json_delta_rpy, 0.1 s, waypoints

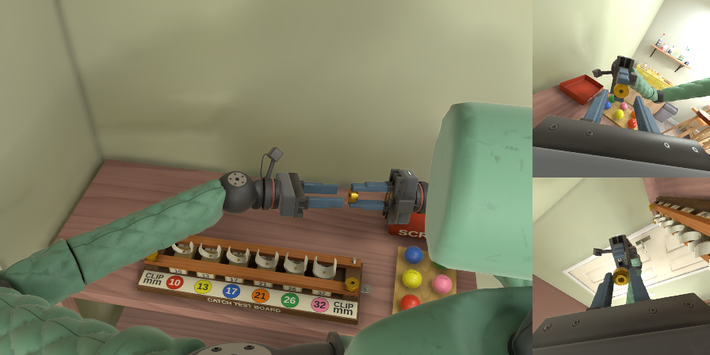R 665 -9 219, 0 99 12, -26 12 -96, 28. L 664 37 223, 1 -99 -13, -97 -4 25, 46. Base. Camera -148 223 1022, 74 -4 -67, -6 -100 -1

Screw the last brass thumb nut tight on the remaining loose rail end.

{"right": {"position": {"x": 0.1, "y": 0.7, "z": -0.1}, "rotation": {"roll": -0.3, "pitch": 0.0, "yaw": 0.0}, "grip": 0.18}, "left": {"position": {"x": 0.0, "y": -0.9, "z": 0.8}, "rotation": {"roll": 0.1, "pitch": -0.9, "yaw": -0.2}}}
